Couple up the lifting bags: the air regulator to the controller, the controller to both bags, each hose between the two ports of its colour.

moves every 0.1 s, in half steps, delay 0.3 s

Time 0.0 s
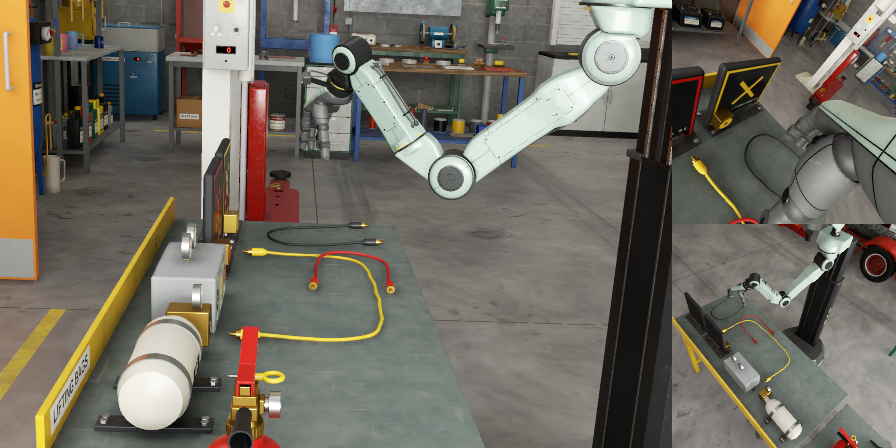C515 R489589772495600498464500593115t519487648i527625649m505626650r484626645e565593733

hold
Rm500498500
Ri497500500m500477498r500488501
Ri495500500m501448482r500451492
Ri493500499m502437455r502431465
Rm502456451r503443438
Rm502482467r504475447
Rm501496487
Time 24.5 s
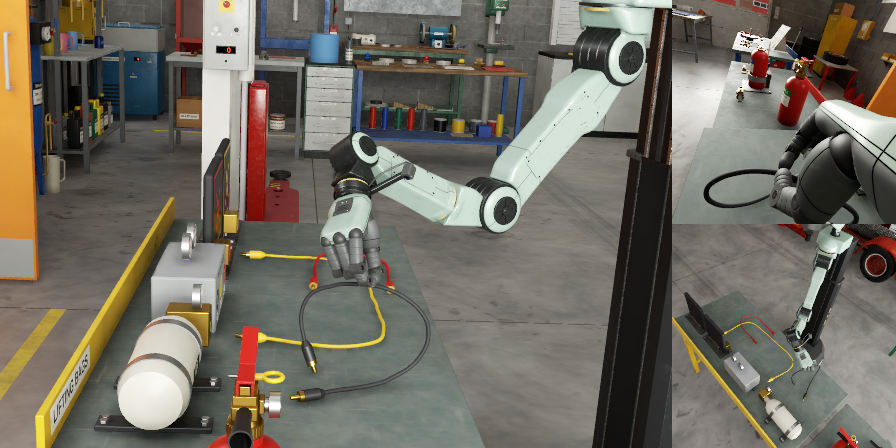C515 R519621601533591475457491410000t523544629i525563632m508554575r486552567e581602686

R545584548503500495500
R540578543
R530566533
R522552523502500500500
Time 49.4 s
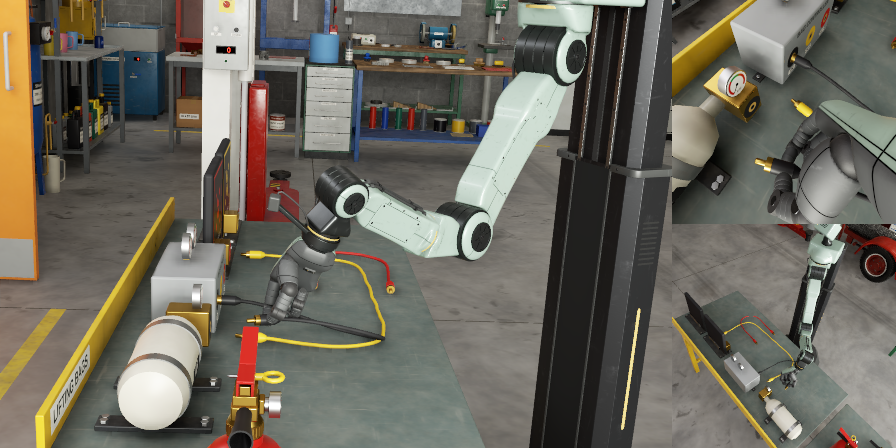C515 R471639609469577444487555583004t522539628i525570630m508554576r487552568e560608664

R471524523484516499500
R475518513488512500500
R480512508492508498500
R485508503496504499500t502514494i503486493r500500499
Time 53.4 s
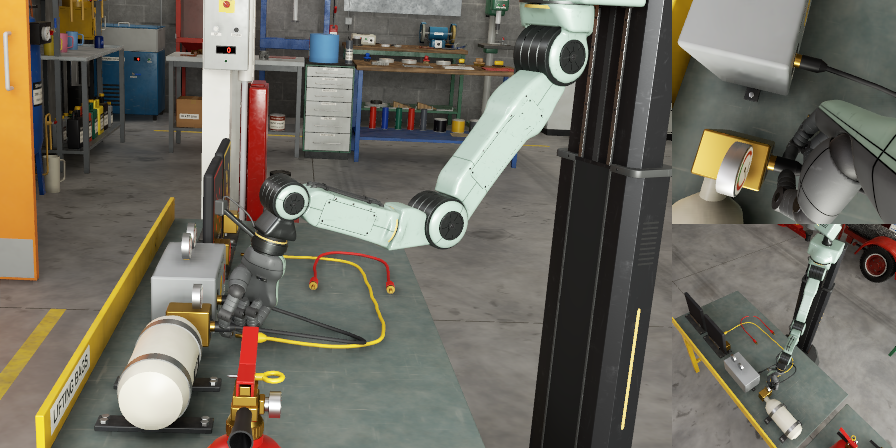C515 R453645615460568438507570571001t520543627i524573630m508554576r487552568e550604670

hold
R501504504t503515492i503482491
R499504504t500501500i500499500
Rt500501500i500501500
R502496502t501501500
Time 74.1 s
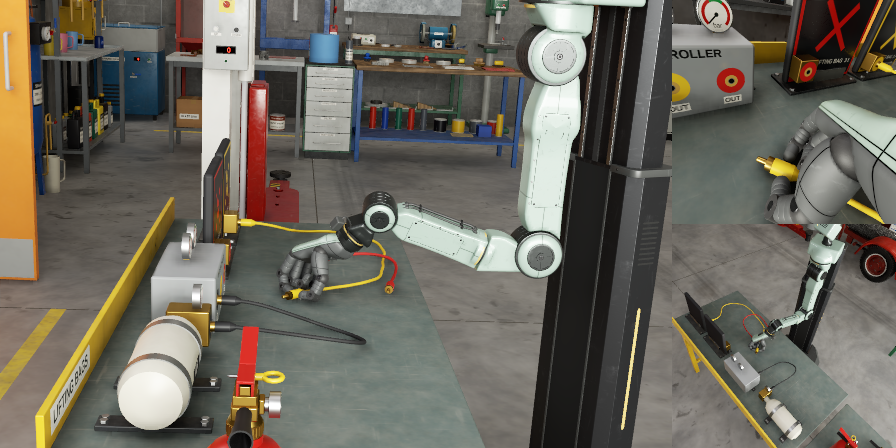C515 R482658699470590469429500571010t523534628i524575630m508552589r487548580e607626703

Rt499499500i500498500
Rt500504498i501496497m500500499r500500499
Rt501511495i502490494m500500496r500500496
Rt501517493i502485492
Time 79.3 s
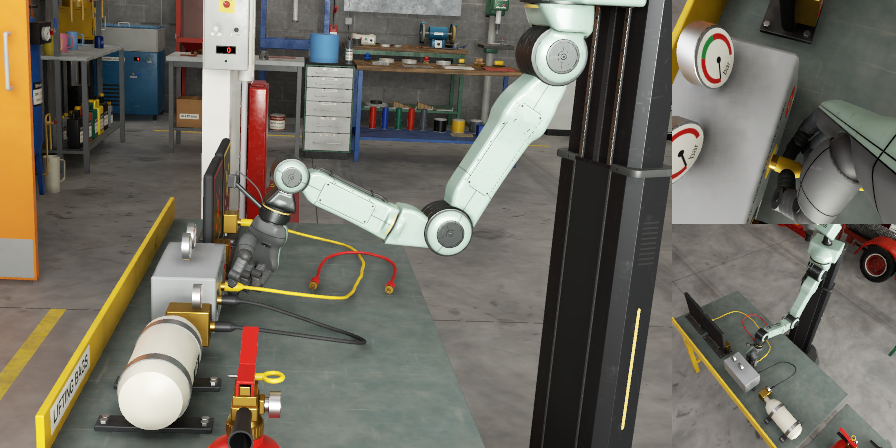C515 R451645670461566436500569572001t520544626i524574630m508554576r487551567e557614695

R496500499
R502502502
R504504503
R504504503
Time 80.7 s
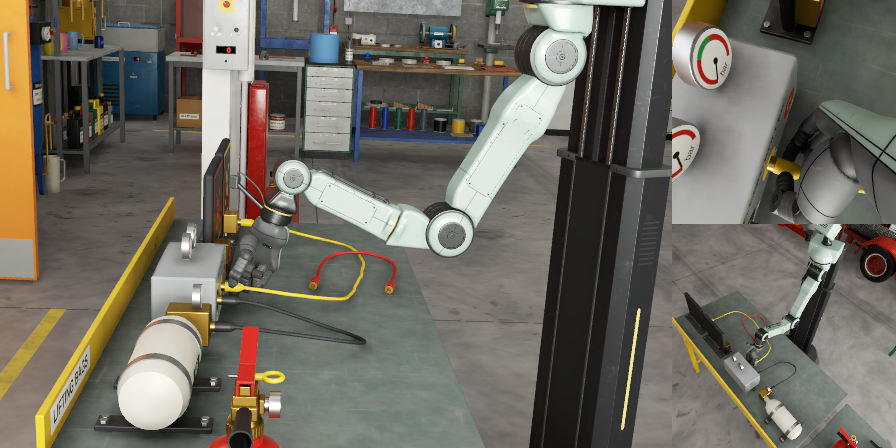C515 R451645670461566436498569572005t521540627i524574631m508554576r487551567e559615695

R553442541514472503500t501493500i500506499m500499504r500499503
R571444551520462504500t501490502i499509500m500499507r500497507
R582456560523458507500t501492502i499506500m500500507r500498509
R588470561523458507500m500500507r500499507
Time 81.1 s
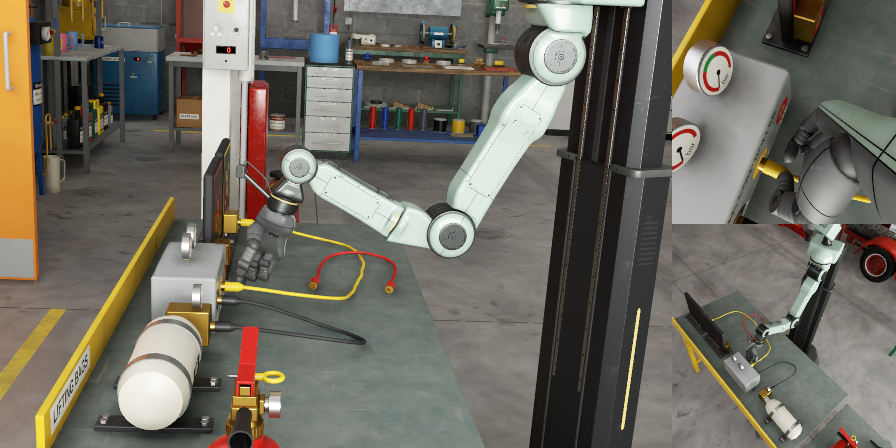C515 R458637676468569435488565575009t521538626i524577630m508553577r487551568e561616697

R590480561521456508500m500500506r500500505
R592486562520456510500m500500505
R592490562520458512500
R590494561518458514500r500500501
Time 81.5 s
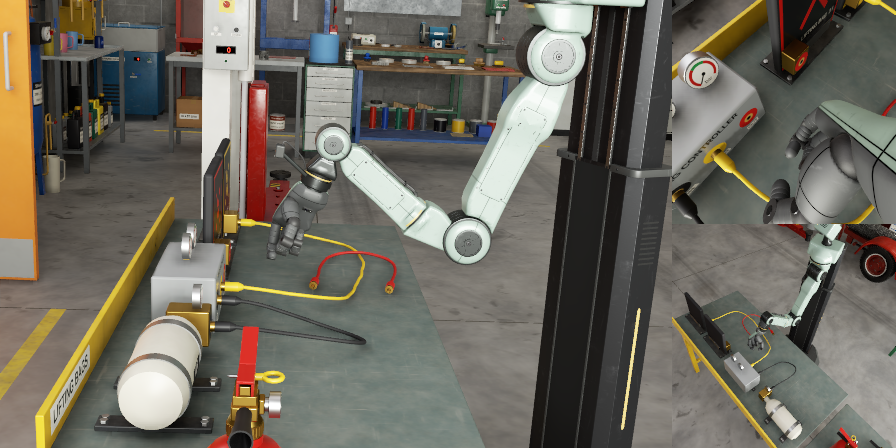C515 R477630689483578440460550577019t522530628i523583630m508553586r487549578e573621702

R586500558516460513500
R583506556513462515500
R577514550513464515500
R572518547511466515500
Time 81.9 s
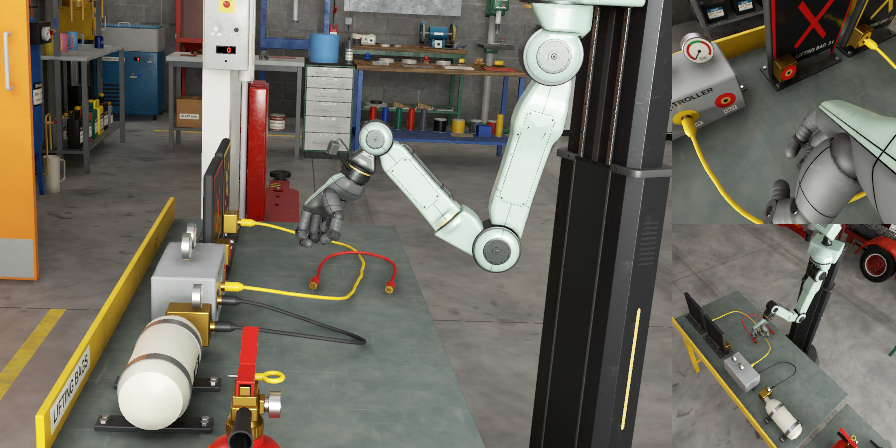C515 R500629704493585449430532564019t522530628i523583630m508553589r487548580e592626704

R567522544509468514500
R563528541507470514500
R558530538507472514500
R554532535505474513500
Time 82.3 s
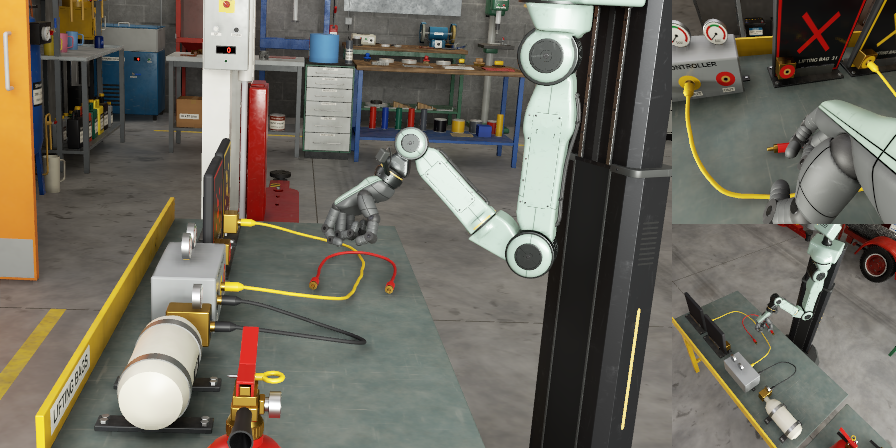C515 R514633714494588453414520548019t522530628i523583630m508553589r487549580e610626700

R550534533505474513500
R547534532504476511500
R540530526502478509500
R532524523502482509500
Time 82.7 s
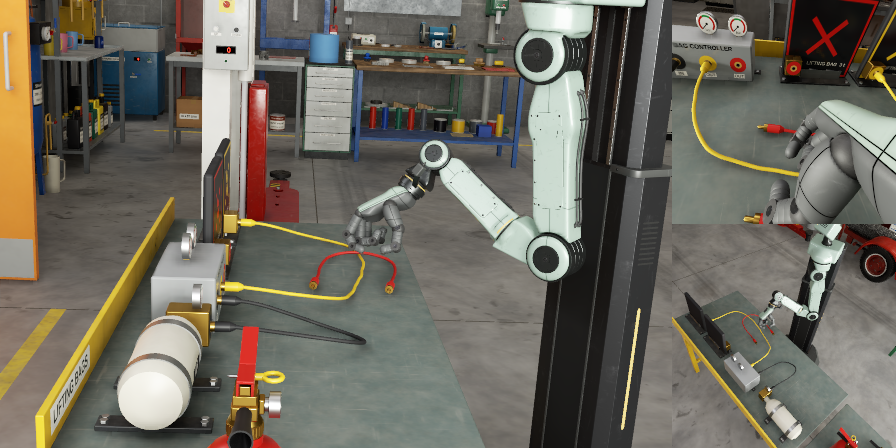C515 R527641723494590456404506527019t522530628i523583630m508553589r487549580e617625691

R527520518503488507500
R522516513502492502500
R511510506
R504502503500498500500
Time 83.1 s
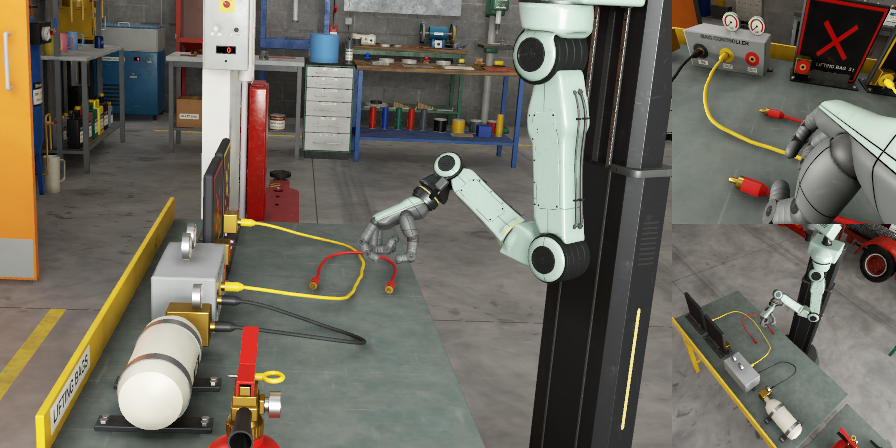C515 R533645728493590457401500517019t522530628i523583630m508553589r487549580e616625687

hold
hold
R497504487
R493510472500502498500
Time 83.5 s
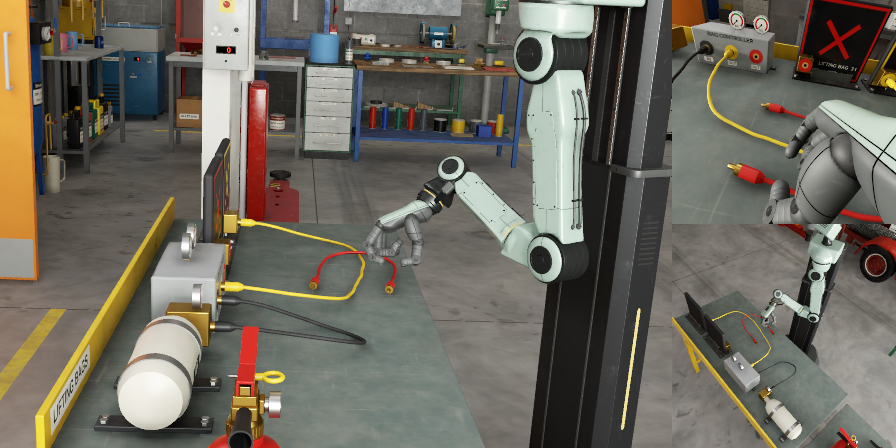C515 R535647729493590456401500514019t522530628i523583630m508553589r487549580e616625687

R493518464
R493524464
R494528468500502500500
R497530475
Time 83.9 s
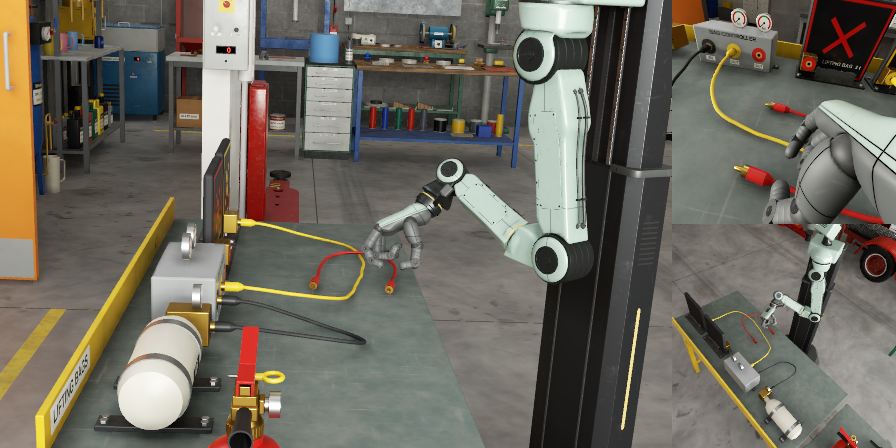C515 R534649724494590457401501515019t522530628i523583630m508553589r487549580e619624684

R497528485
R497522493
R500518498
R500514498
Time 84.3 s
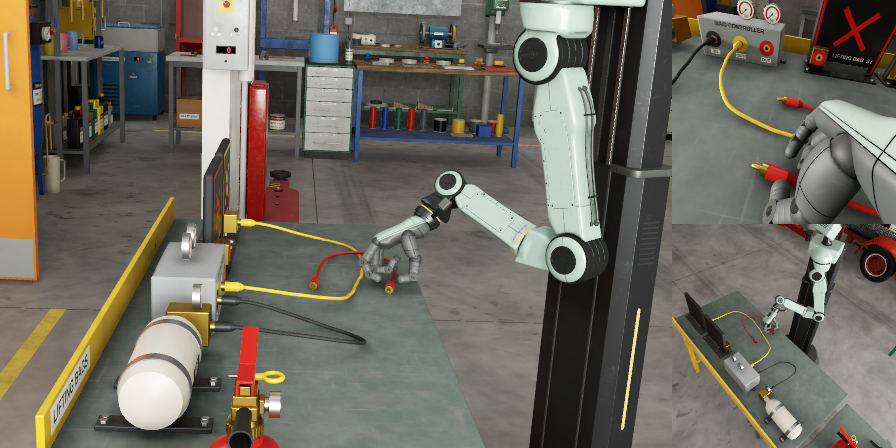C515 R533655718494590457401501516019t522530628i523583630m508553589r487549580e625622681

hold
R500504500
Rt500499501i500501501
hold
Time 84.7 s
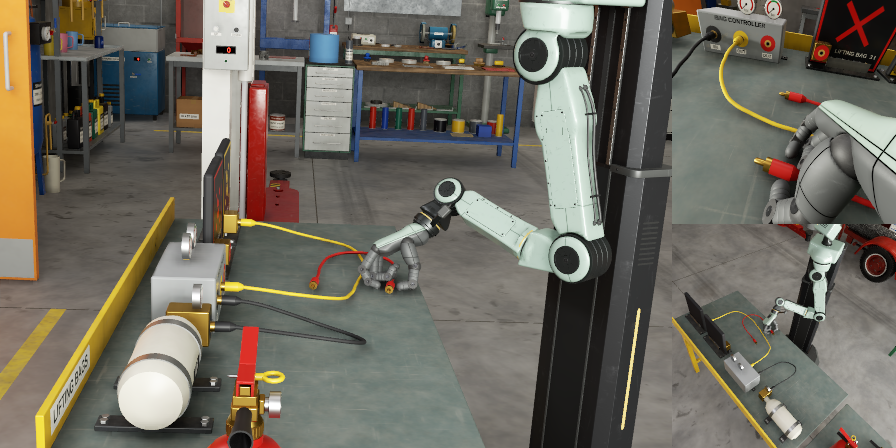C515 R533658718494590457401501516019t522530628i523583630m508553589r487549580e625622681

Rt500501501i500500501
Rt500504501i500496501
hold
Rt499504500i500496501
Rt499503500i500496501
Ri500495500
Rt499502500i500495500
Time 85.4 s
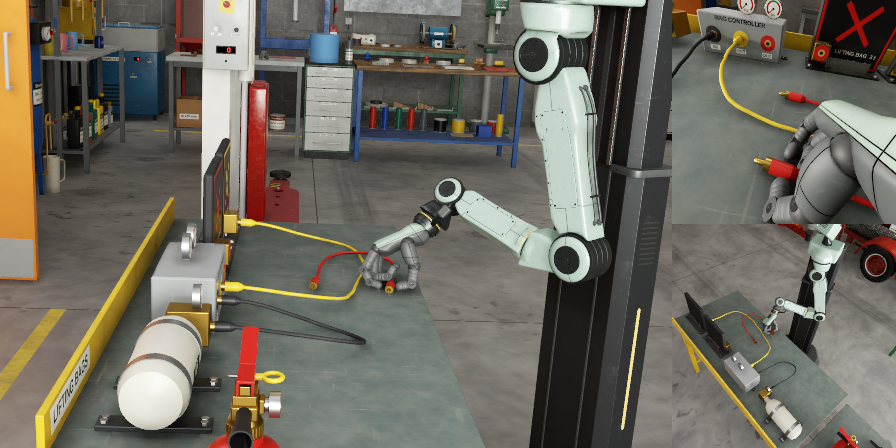C515 R533657718494590457401501516013t523533629i523578630m508553589r487549580e625622681

Rt499503500i500495500
Rt499503500i500496500
Rt499503500i500496500
Rt500502499i501497499
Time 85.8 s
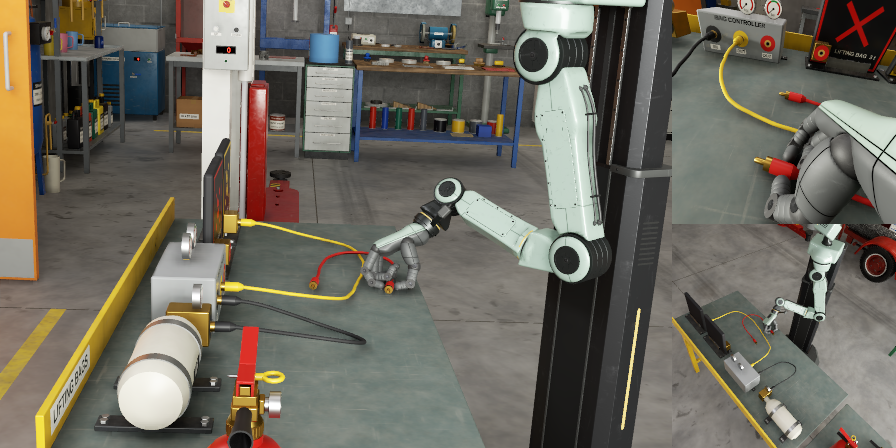C515 R533658718494590457401501516008t523536628i524573630m508553589r487549580e625622681

Rt501509497i502491496m500499497r500500497
Rt501516493i503485492m500500496r500500496
Rt501517493i503484492m500500496
R500500500t501517493m500500496r500500497
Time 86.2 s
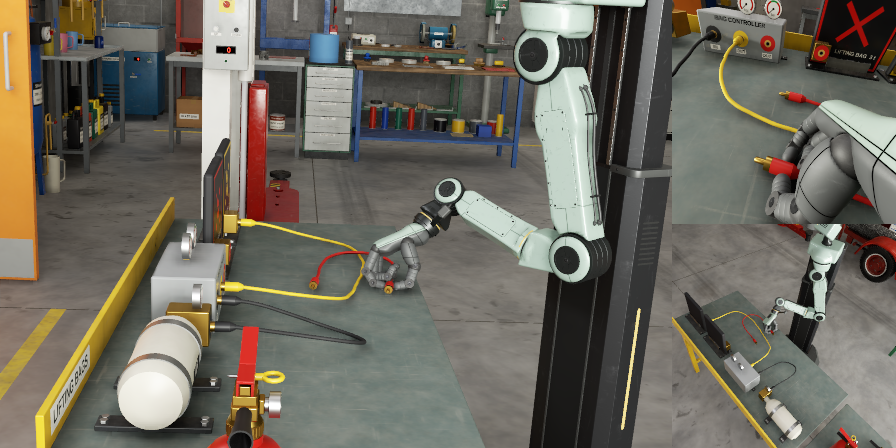C515 R533658718494590457401501516005t523537628i525570630m508553588r487549579e625622681

R498482500500504498500m500500496r500500497
R494464499501508496500t502517493i497485492m500500496r500500497
R489450496500516492500t503516493i495487493m500500496r500501497
R481444494498524487500t504518492i495486492m500500496r500501497
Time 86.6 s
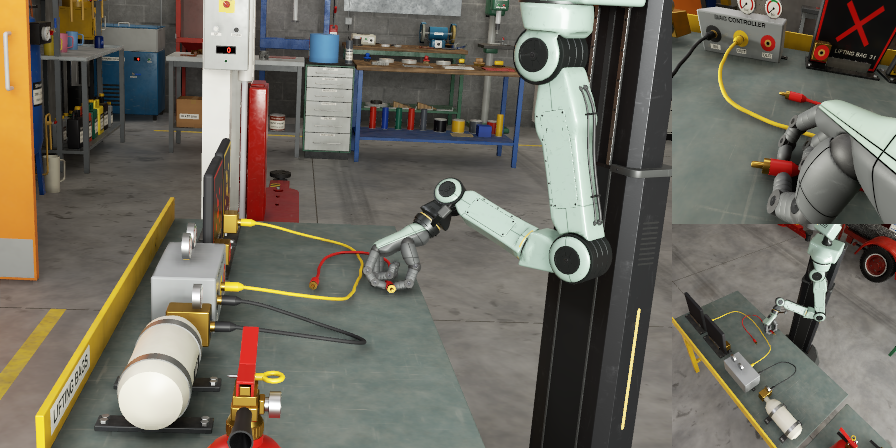C515 R533656718494590457402501517003t521539628i532568630m508553583r487549574e626622681

R471446490497528487500i497484491m500500497r500501497
R464454487495528487500m500501497r500501497
R454460485495528487500t504518491
R449464481495528487500r500501498
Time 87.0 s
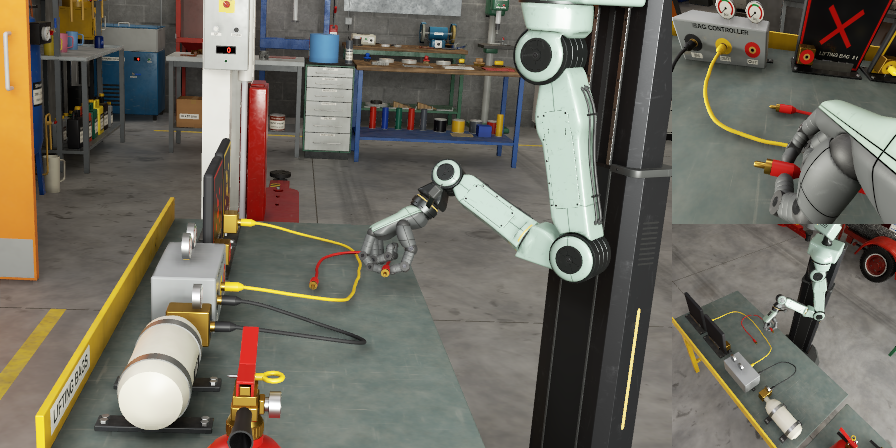C515 R529645716494590457406510533003t520539629i524570631m508553578r487550570e626623686

R443468478493530484500
R435472477491534484500
R428478475491538486500
R422484472489540485500
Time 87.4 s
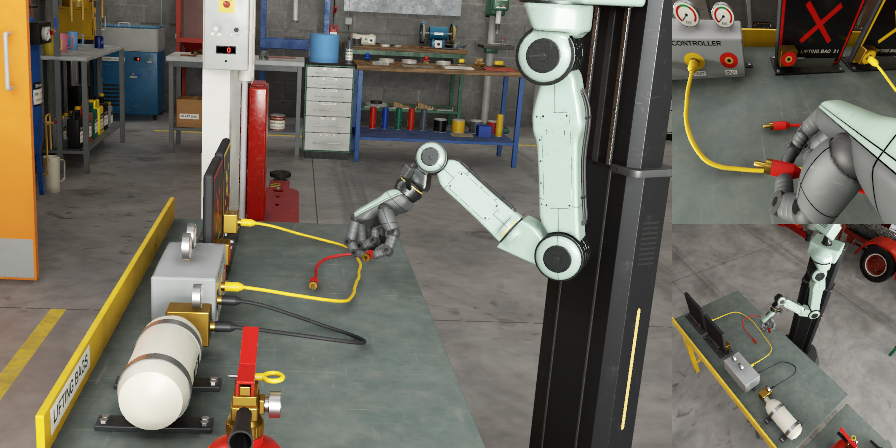C515 R518637712494589454417522552004t520539629i524570631m508554576r487551567e617626698

R415492468485542483500
R409498467483544484500
R407508467480544486500
R409516467480546488500
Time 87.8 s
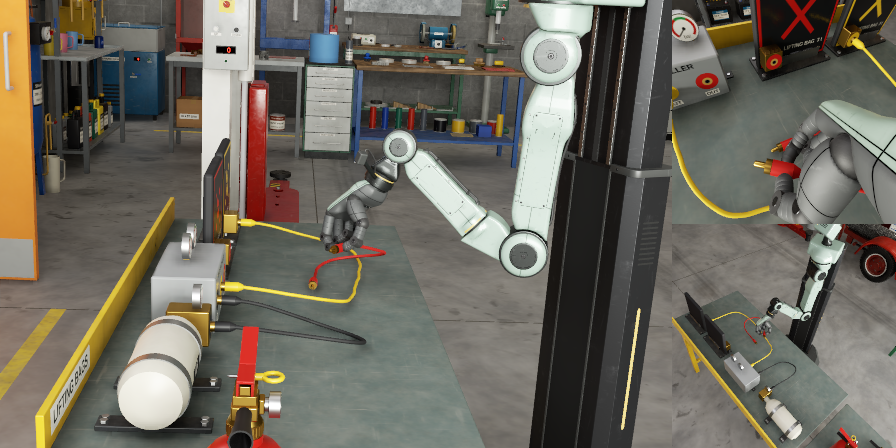C515 R500633705490585449440536571004t520539628i524570631m508554576r487551567e596626704

R411526468480548490500
R413534468477548491500
R422536472479544494500
R433534478482538496500
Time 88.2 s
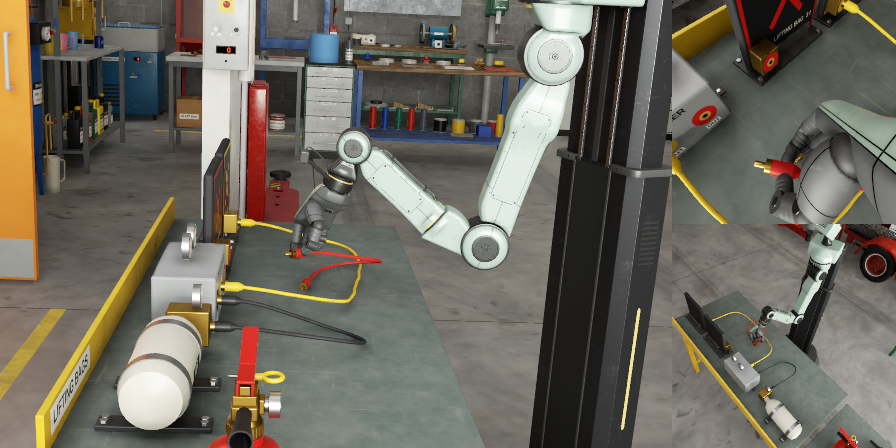C515 R479637697480578441472553580004t520539628i524570631m508554576r487551567e577622704

R448530485486530499500
R460524494487522502500
R472516498492516500500
R478512500496510501500
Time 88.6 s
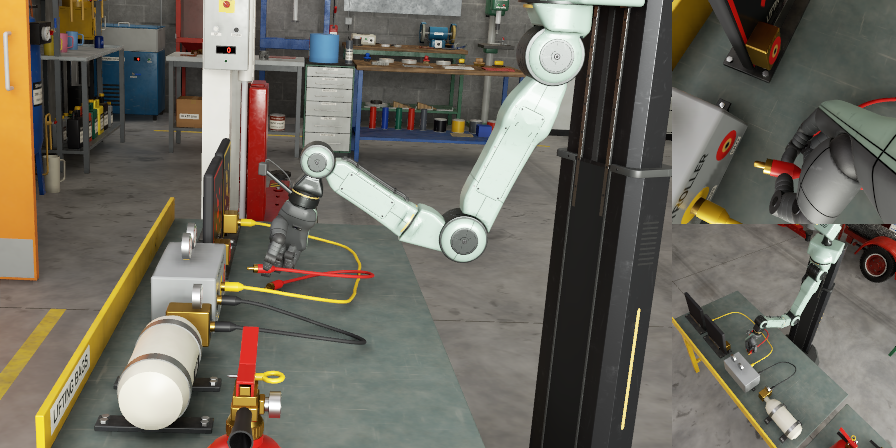C515 R463644692466571439497565576004t520539628i524570631m508554576r487551567e567619702

R488506500498504502500
Rt504514494i503486493r499501500
Rt503512495i502488494
Rt503508497i501491496m500501499r500501499
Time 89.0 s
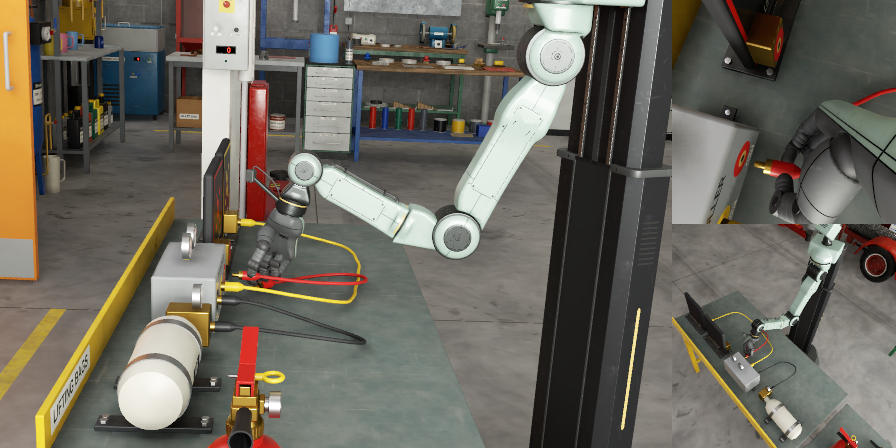C515 R458647691461568438503568573004t520539628i524570631m508554576r487551567e564618702

hold
hold
Rm500500501r500500501
R500500500500502500500
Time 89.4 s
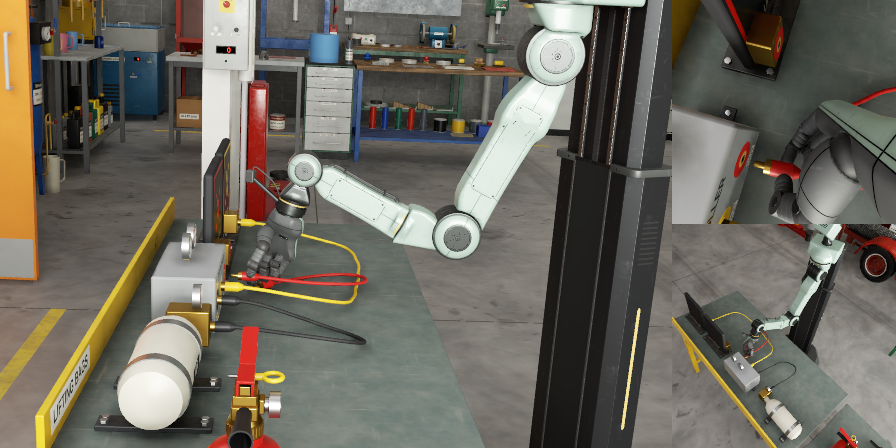C515 R458647691460568438503568573005t521538629i525570631m508555575r486552567e564618702

R496498499501506496500
R493494496500512490500
R489492496500512488500t502510496i501490495
R488496498i501491495
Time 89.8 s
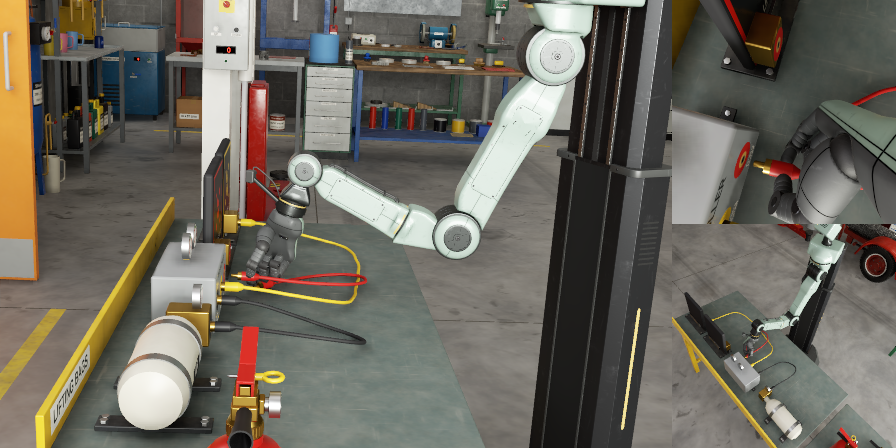C515 R458646691460568439505568573005t521538629i525570631m508555576r486552567e564618702

R490498500500502498500
R490500500
R490500500
R488500500
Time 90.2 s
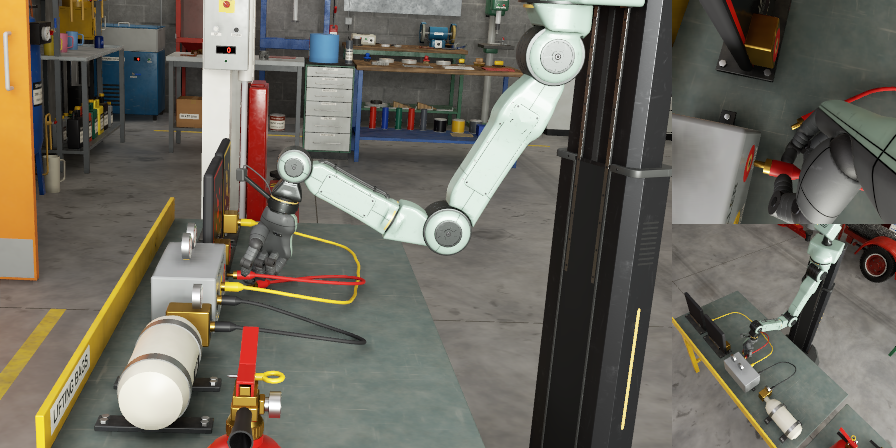C515 R456646691460571442513567573005t521538629i524570631m508555576r486552567e559615702

R490498500i502490495
Rt503512495i502488494
Rt504514494i503487493
Rt504515493i503485492
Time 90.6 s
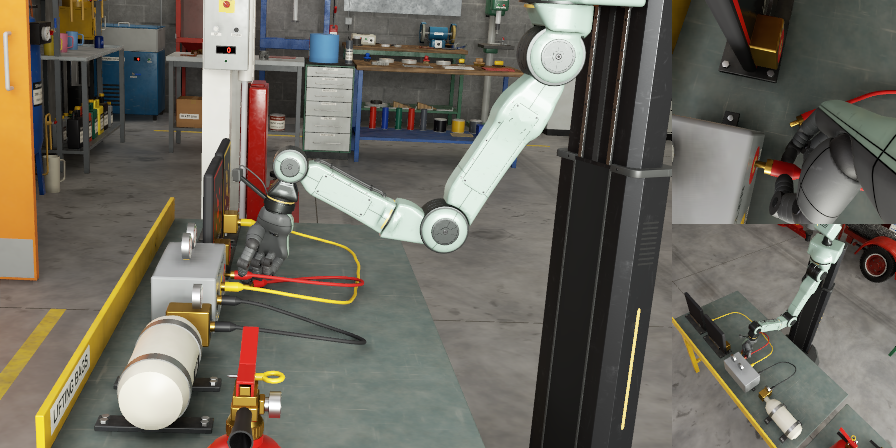C515 R454646691460571442514567573005t520538629i524570631m508555576r486552567e557615702

Rt504517493i503484491
Rt505518492i503482490
R496498499
R504500501
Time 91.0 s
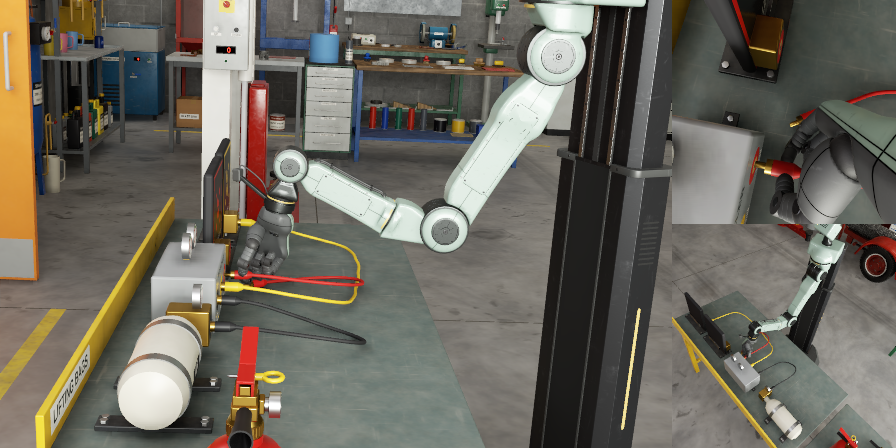C515 R454646691460571442514567573004t520539628i524570631m508555576r486552567e557615702

R510500500
R516500501t504516492i503484491
R516500501t503512495i502488494m500500499r500500499
R512500500t502508497i499491496
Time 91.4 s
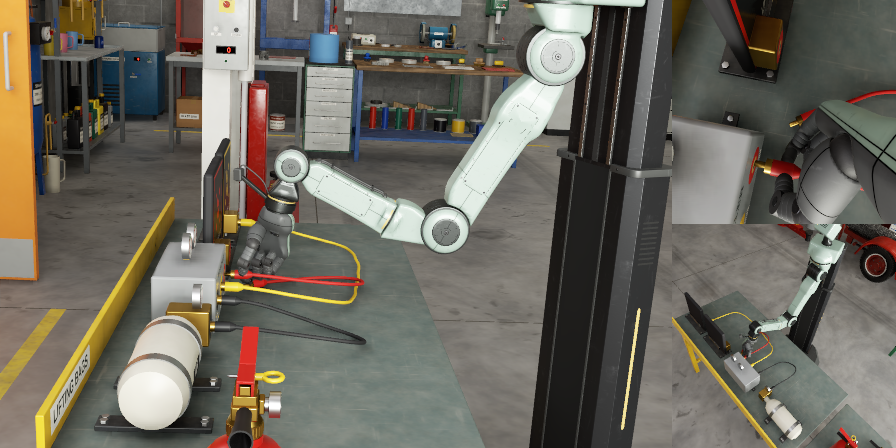C515 R455646691460571442514567573004t520539628i524570631m508555576r486552567e559615702

R506500499t503508497
hold
hold
hold
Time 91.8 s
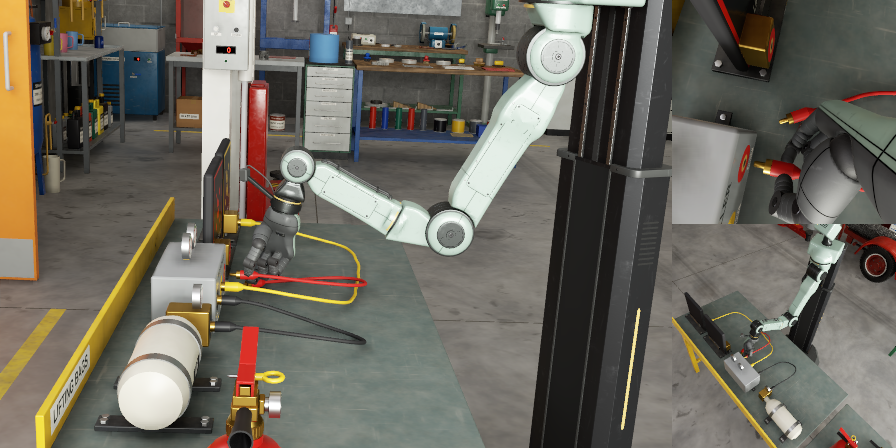C515 R458646691460571442513567573005t521538629i524570631m508555575r486552567e561616702

R494500499
R488500498
R486500497
R488498500
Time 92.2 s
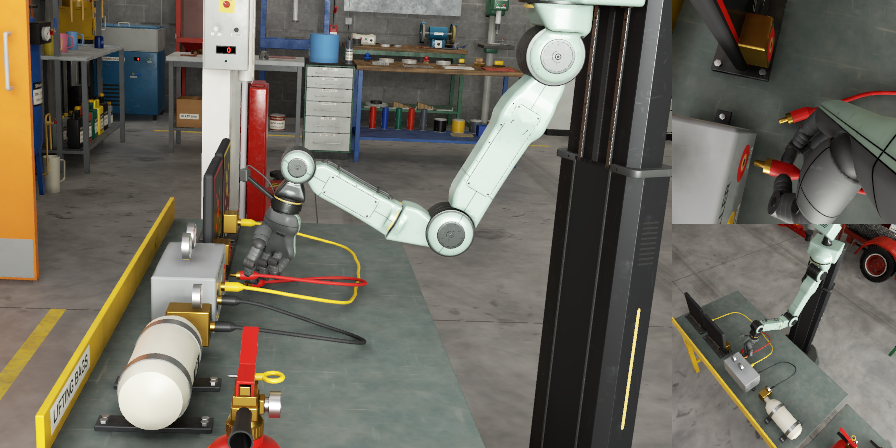C515 R457646691460571442513567573005t521538629i524570631m508555575r486552567e560616702

R490498500
R492500500
R494500501
Rt502511495i502489494m500500501r500500501
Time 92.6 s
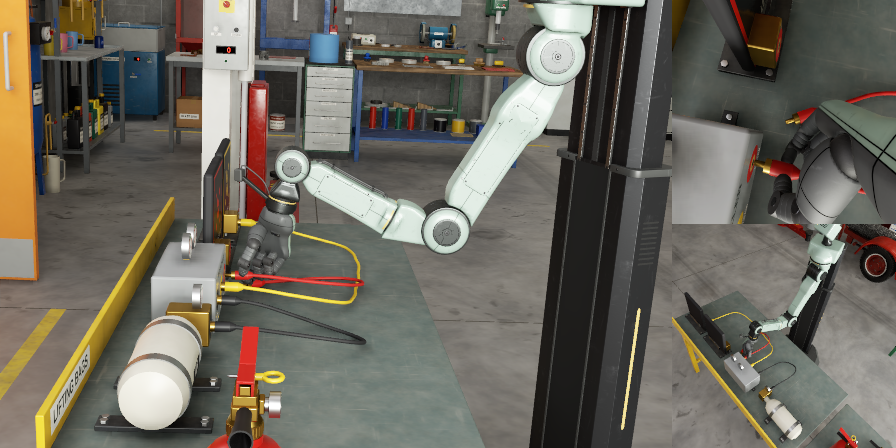C515 R455646691460571442514567573005t521538629i524570631m508555575r486552567e558615701

Rt503513494i503488493
Rt503515494i503486492
Rt504517493i503484491
R502498500t504519492i503483490
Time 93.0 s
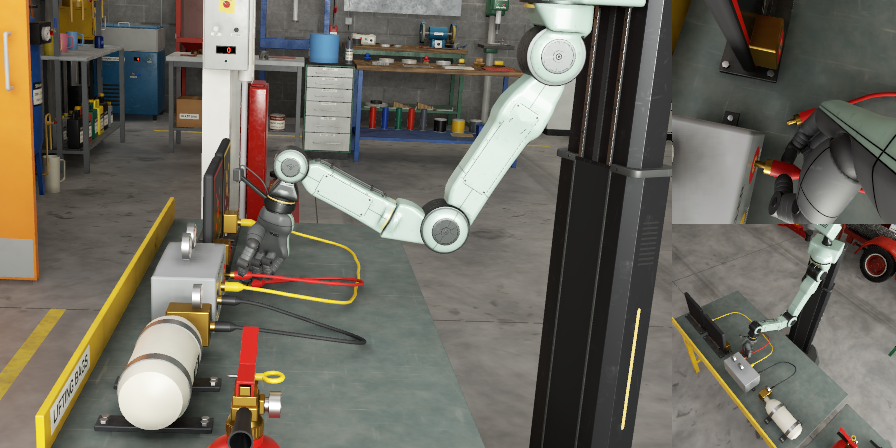C515 R454646691460571442514567573005t520538628i525569631m508555576r486552567e558615702

R508498500i503483490
R514500501t503517492i503484491
R516500501t503512495i502488494m500500499r500500499
R514500501t503508497i500491496
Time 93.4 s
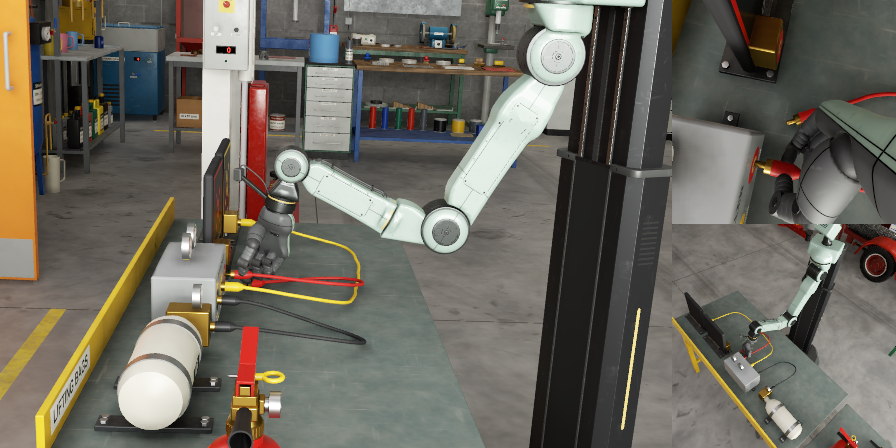C515 R455646691460571442514567573004t520539629i524569631m508555576r486552567e558615702

R510500500
R506500499t503509496
Rr500500501
hold
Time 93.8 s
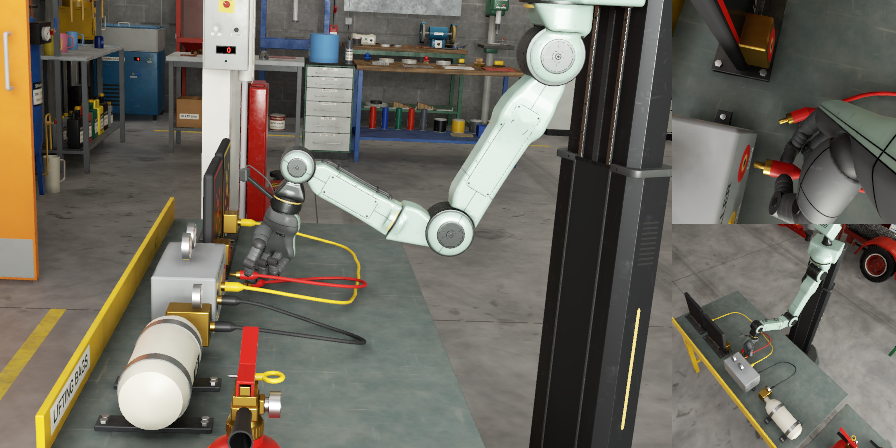C515 R458646691460571442513567573005t521538629i525569631m508555575r486552567e561616702

hold
R494498501500496502500
R489496502500494502500
R489496502500496502500
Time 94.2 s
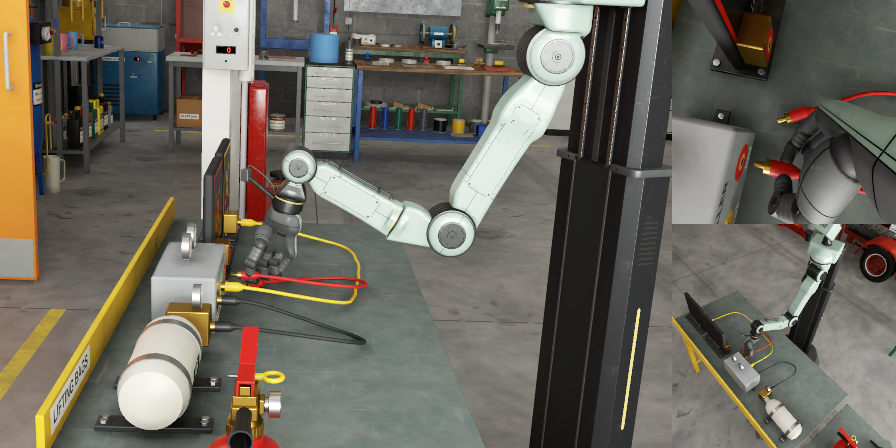C515 R458646691460571442513567573005t521538629i525569631m508555575r486552567e561617702

R490498500
R490498498
R490498498
R488500500
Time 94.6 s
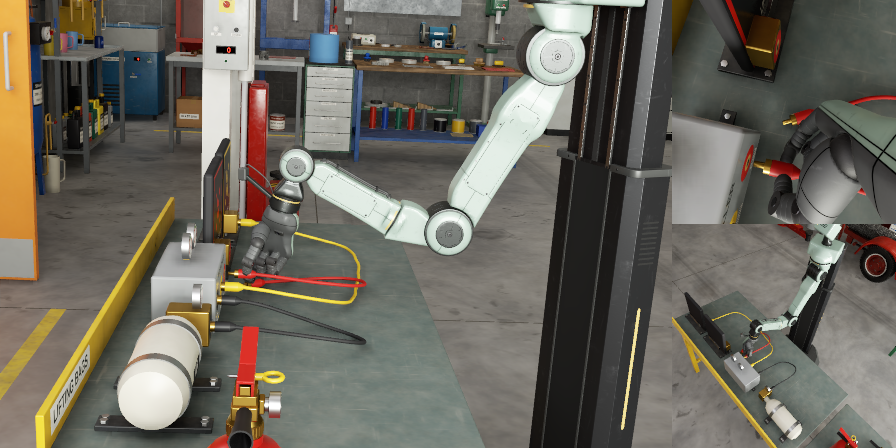C515 R456645691461570440510568573005t521538629i525569631m508555575r486552567e560616702

R490500500
R494500499
Rt503511495i501490494m500500501
Rt503513495i501488493
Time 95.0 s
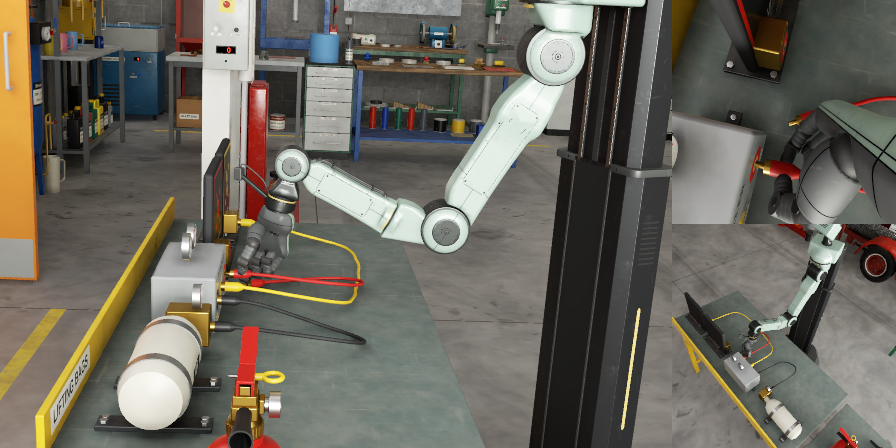C515 R454645691461570440510568573005t521538629i525569631m508555575r486552567e558615702

Rt503515494i502487492
Rt503517493i503485492
Rt504522490i504481488m500499500r500499500
R494498499t506531482i506473480m500499501r500499501
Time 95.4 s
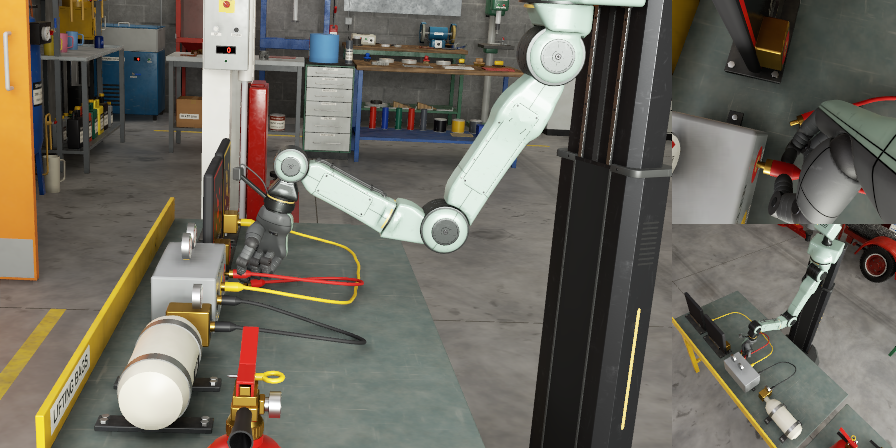C515 R454645691461570440510568573005t521538629i524569631m508555576r486552567e558615702

R489496496t507533479i507470477
R483494492r500501500
R479492492m500500499r500500499
R479492492r500500499
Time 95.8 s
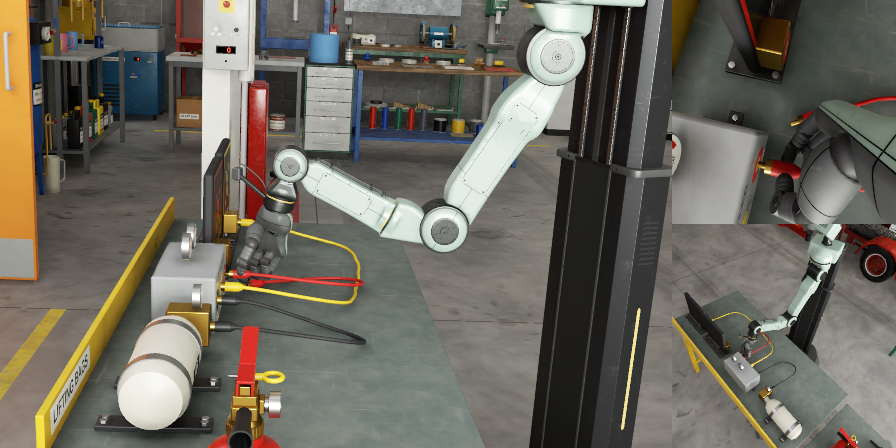C515 R453645691461570440511568573003t520540628i525570631m508554577r486551568e557615702

R477490491
R473490490
R471490492
R473492492
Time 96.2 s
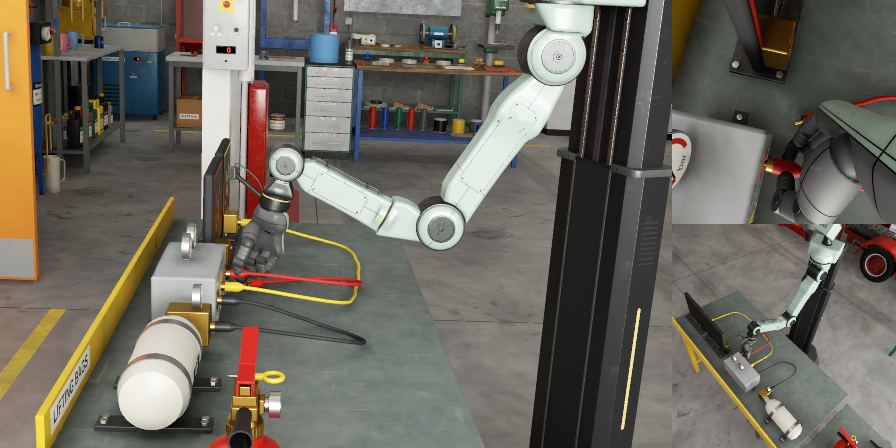C515 R452645690461570441512568573002t519542627i524572630m508554576r486552567e555613701

R477492493
hold
hold
hold
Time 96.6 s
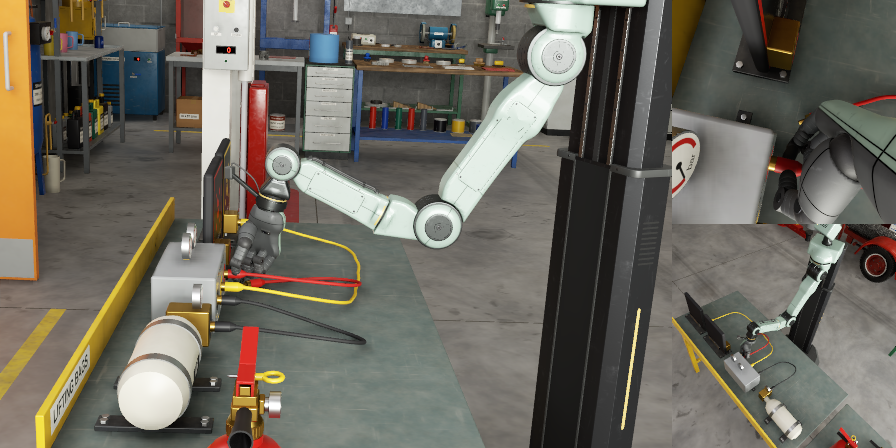C515 R450645690461570441512568573001t518544626i524574631m508554576r486552567e554613701

R488496498
R495500503
R501502506
R503502507
hold
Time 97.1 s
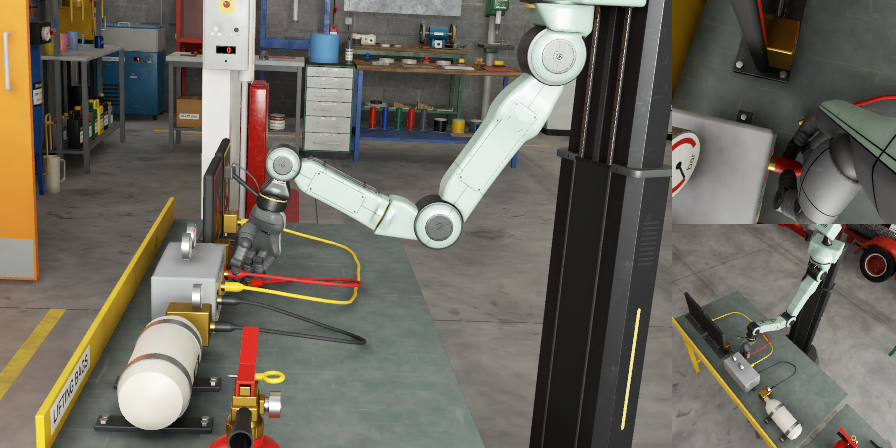C515 R450645690460570441511568572001t519544627i524574631m508554576r486552567e555613701

R501502506
hold
R501502504
Rt506523486i505473484
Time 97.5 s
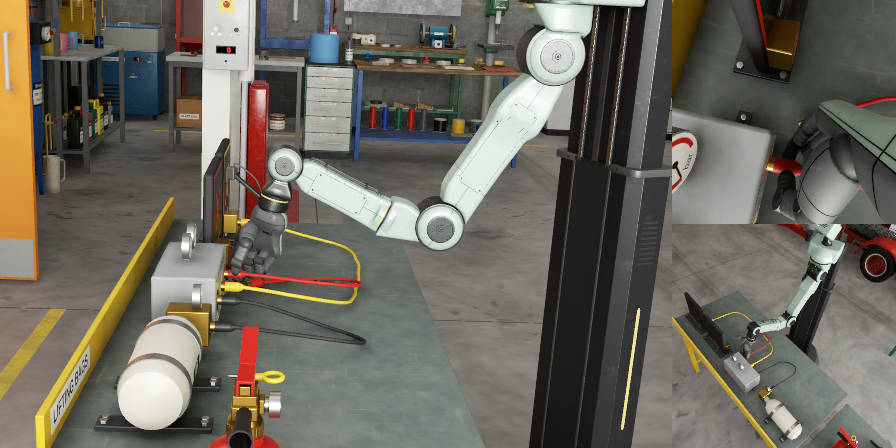C515 R450645690461570440510568573001t519543627i524573631m508554576r486552567e555614702

R499502504t502508496i502490496
Rt500501500i500501500
Rt500501500
R500498502t501501499
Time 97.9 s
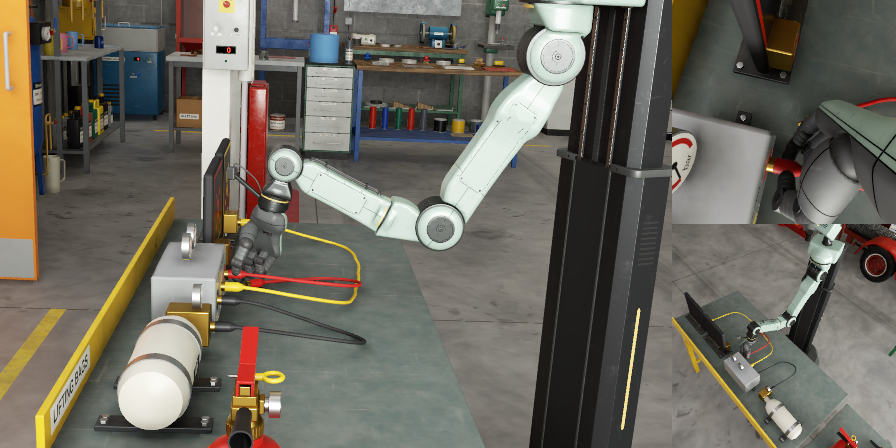C515 R451645691461570440510568573002t519542628i525572631m508554576r486552567e555614702

R508484510506494499500t501500499i500501499
R518470520514486501500t501498499i499503499
R526470532524474503500t502493500i499507500m500499504r500499503
R529480539533466507500t502490501i499509500m500498508r500499506
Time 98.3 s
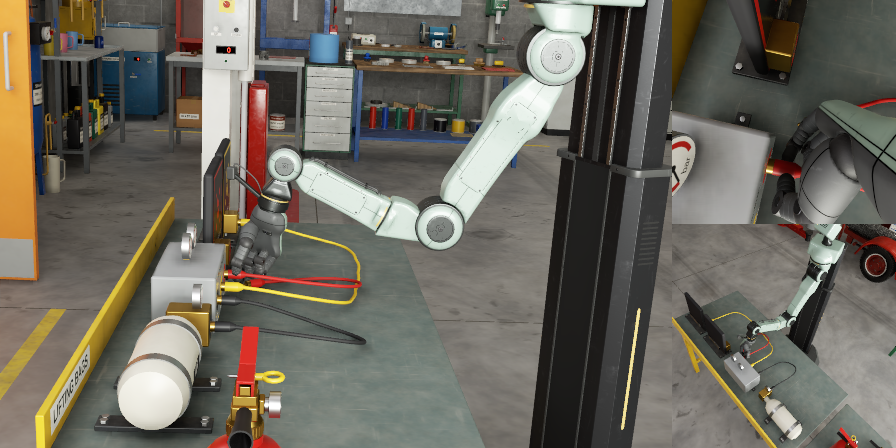C515 R451645691461570441510567573005t519540628i524574631m508554576r486552567e555613702

R528492544537462510500t502492501i499506500m500499510r500499506
R527502546536460512500m500500508r500499507
R529510547534462515500m500501505r500499506
R529514547533462517500r500499505
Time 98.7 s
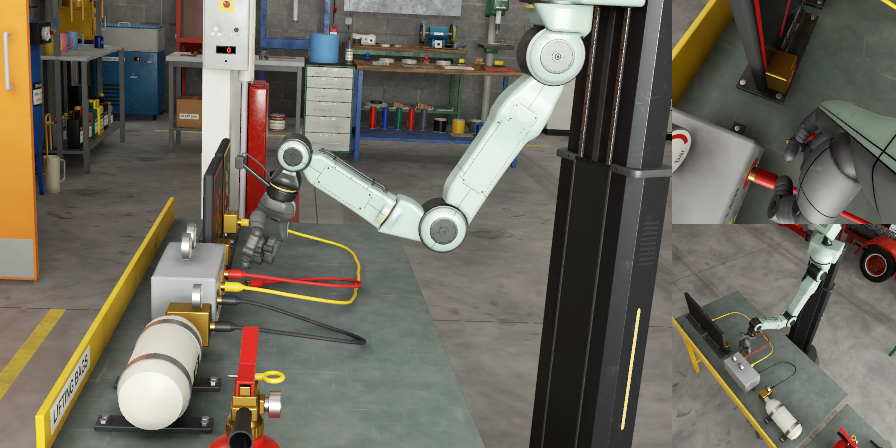C515 R457640701471582451487547587017t521531628i523583630m508552584r486550573e560616702

R527516546532462521500t501499500m500500502
R526518544528464522500r500499501
R523518537523470519500
R519514528517478518500
